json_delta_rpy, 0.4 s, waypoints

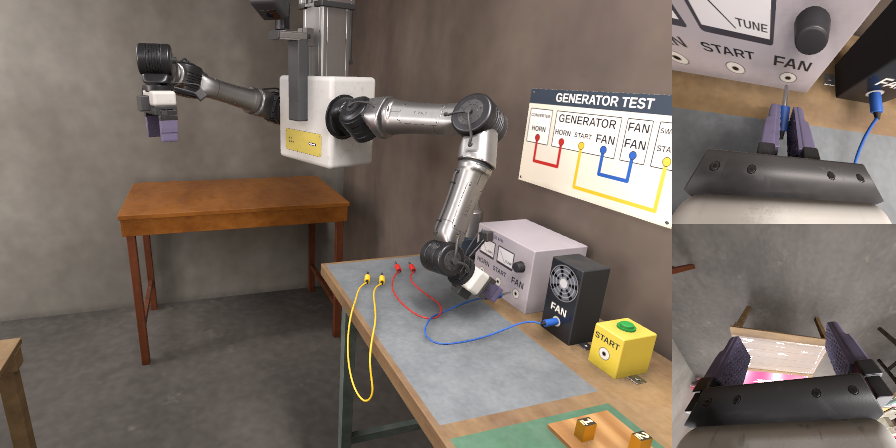R 564 94 379, 0 0 -100, 0 100 0, 94. L 25 711 50, -77 29 -57, 35 94 0, 13. Base. Camera 922 1264 527, -58 -75 -31, -79 61 2

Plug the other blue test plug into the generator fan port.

{"left": {"position": {"x": -2.3, "y": 1.2, "z": 0.5}, "rotation": {"roll": -1.2, "pitch": -3.0, "yaw": 0.0}, "grip": 0.00}}
